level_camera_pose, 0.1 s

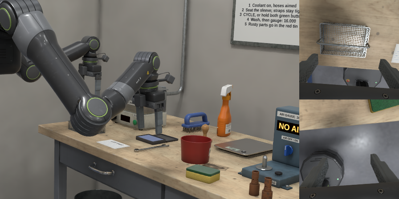R 14 346 1546, 8 99 8, 64 0 -76, 76. L -248 333 2135, 0 100 0, 65 0 -76, 110. Camera 510, 1 16 99, 100 -4 0
R504587637508599508564500424076 L438583784500600500565500424110

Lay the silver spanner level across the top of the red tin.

R503590648513599511564500424065
